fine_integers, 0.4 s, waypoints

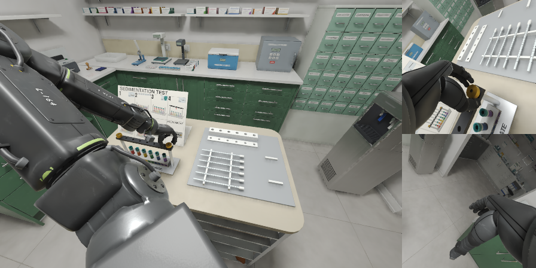R 415 -340 1178, 0 0 -100, 88 -48 1, 81, tips 13 -10 103, 18 89 104, 3 90 105, -11 90 102, -24 88 86. L 253 508 1020, 0 -1 -100, -99 -12 0, 33, tips 13 -17 104, 20 -62 105, 6 -62 105, -9 -33 56, -18 -33 49. Base. Head 54 41. Camera 101 68 1462, 45 61 -65, 80 -59 0
41456,-33989,117782,26991,15975,30,8060,1256,-1038,10328,1772,8901,10426,335,8964,10528,-1051,8993,10217,-2363,8786,8575,25329,50815,101978,23456,-20815,102,3258,1272,-1695,10428,2026,-6227,10548,570,-6199,10544,-856,-3347,5595,-1822,-3299,4931,0,0,0,9342,7132

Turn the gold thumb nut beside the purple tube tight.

41532,-34017,117744,27002,15987,27,8060,1252,-1034,10329,1776,8898,10428,330,8961,10529,-1056,8989,10218,-2368,8783,8577,25150,50902,101950,30921,-5504,56,3271,1267,-1647,10434,2025,-6231,10546,570,-6194,10547,-859,-3338,5588,-1801,-3302,4950,-9,1,2,9340,7132
